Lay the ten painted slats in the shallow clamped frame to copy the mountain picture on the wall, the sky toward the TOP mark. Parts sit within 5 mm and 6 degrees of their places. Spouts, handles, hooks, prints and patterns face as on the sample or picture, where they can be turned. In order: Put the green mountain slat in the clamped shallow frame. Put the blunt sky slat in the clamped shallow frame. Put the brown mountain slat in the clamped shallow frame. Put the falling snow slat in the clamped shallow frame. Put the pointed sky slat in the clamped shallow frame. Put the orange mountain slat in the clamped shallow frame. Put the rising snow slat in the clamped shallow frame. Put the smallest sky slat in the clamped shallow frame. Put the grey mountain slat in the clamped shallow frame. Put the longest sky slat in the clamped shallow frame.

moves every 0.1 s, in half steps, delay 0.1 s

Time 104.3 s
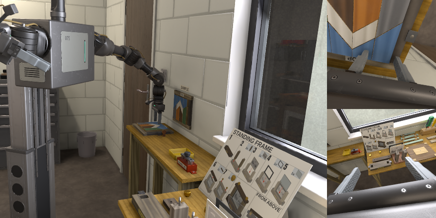C512 R421521459584550521527493404110e303495471 L499633754500600500464500593062e453524744

L500492500
L500480500
L492464498500504500500
L476452491500512500500
L455448484500520500500
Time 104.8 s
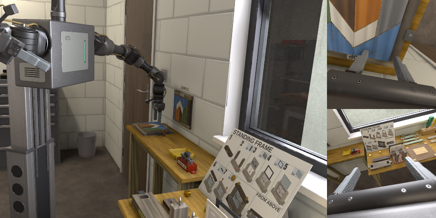C512 R421521459584550521527493404110e303495471 L499630753500600500465500594062e452522745

L439456475500528500500
L426460472500534500500
L422456470498536500500
L422448470498536500500
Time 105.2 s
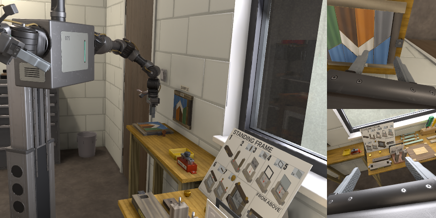C512 R421521459584550521527493404110e303495471 L488621750500600501482499598062e442511751

L422444470498536500500
L422444470500536502500
L422444472500536502500e436446509
L431450474500534500500e442454505
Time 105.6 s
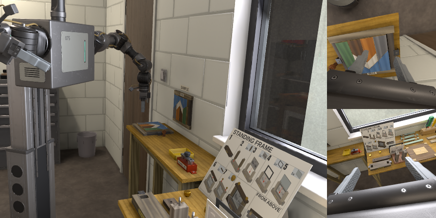C512 R421521459584550521527493404110e303495471 L472609743500600501509499600062e427496755

L445460481498526500500e452462503
L467476488498516500500e470476502
L486490495
hold
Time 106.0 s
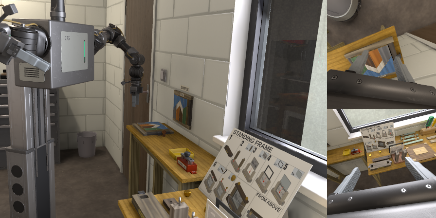C512 R421521459584550521527493404110e303495471 L462602740500600500524500597062e420491756

hold
hold
hold
hold
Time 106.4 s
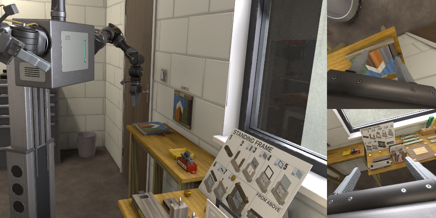C512 R421521459584550521527493404110e303495471 L462602740500600500525500597062e420491756

hold
hold
hold
hold
hold
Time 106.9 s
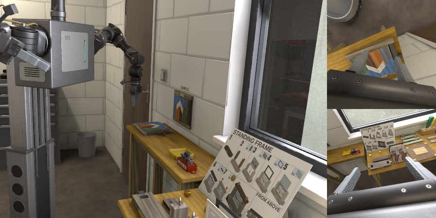C512 R421521459584550521527493404110e303495471 L462602740500600500525500597062e420491756

hold
hold
hold
hold
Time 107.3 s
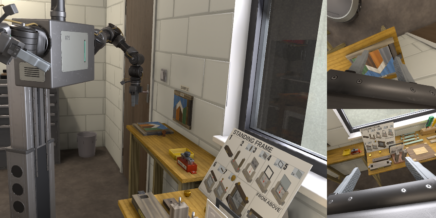C512 R421521459584550521527493404110e303495471 L462602740500600500525500597062e420491756

hold
hold
hold
hold
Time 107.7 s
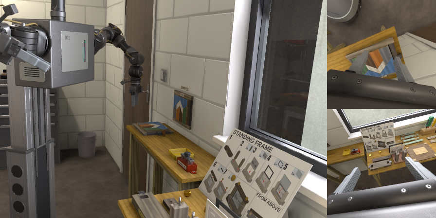C512 R421521459584550521527493404110e303495471 L462602740500600500525500597062e420491756

done
